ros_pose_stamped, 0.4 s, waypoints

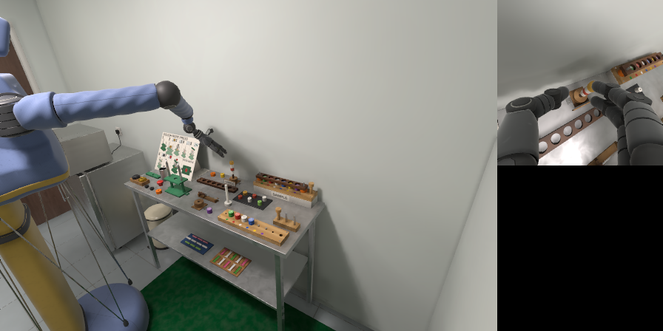R 975 -141 1060, 58 -32 -75, -21 -95 24, 39, tips 0 -31 176, 15 30 178, -15 31 178. Base. Camera 197 -1514 1702, 53 73 -43, 79 -61 -8
pose: {position: {x: 0.9755, y: -0.1406, z: 1.0604}, orientation: {x: 0.933, y: -0.060, z: 0.322, w: 0.148}}
gripper: {position: 0.0388}
thumb: {thumb_x: 0.0000, thumb_y: -0.0311, thumb_z: 0.1761}
index: {index_x: 0.0152, index_y: 0.0298, index_z: 0.1778}
middle: {middle_x: -0.0152, middle_y: 0.0306, middle_z: 0.1781}
base: {forward: 0.0000, left: 0.0000, turn_left: 0.000}

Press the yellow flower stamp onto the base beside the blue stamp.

pose: {position: {x: 0.9960, y: -0.0787, z: 1.0039}, orientation: {x: 0.932, y: -0.027, z: 0.331, w: 0.141}}
gripper: {position: 0.0387}
thumb: {thumb_x: 0.0000, thumb_y: -0.0305, thumb_z: 0.1761}
index: {index_x: 0.0152, index_y: 0.0295, index_z: 0.1778}
middle: {middle_x: -0.0152, middle_y: 0.0314, middle_z: 0.1780}
base: {forward: -0.0001, left: -0.0001, turn_left: 0.000}
